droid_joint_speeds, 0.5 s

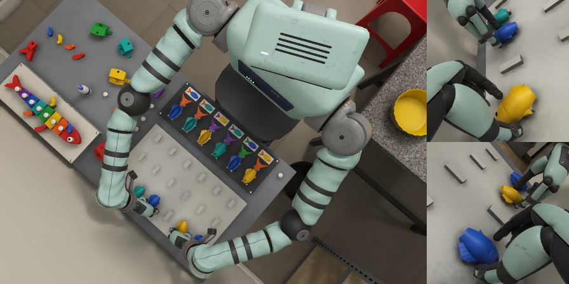R joints 83 23 -72 38 139 -73 -52, 617 -34 829, -1 1 -100, 0 100 1, 25, tips 13 14 105, 12 65 106, 6 37 62. L joints 63 33 -41 65 100 -75 -18, 616 109 829, 0 0 -100, -40 91 0, 25, tips 13 -13 105, 13 -64 106, 5 -37 62. Torso joints 219. Base. Camera 368 40 1838, -7 -6 -100, -66 75 0

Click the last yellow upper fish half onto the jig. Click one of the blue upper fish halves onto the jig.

[-0.01, -0.02, 0.00, -0.03, 0.00, 0.00, -0.02, 0.98, 0.000, 0.011, 0.000, 0.002, -0.020, 0.000, 0.000, 0.000, 0.000, -0.01, -0.01, 0.00, -0.01, -0.01, 0.01, -0.02, 0.98, 0.000, -0.013, 0.000, 0.000, 0.018, 0.000, 0.000, 0.000, 0.000, 0.000, 0.000, 0.000, 0.000]
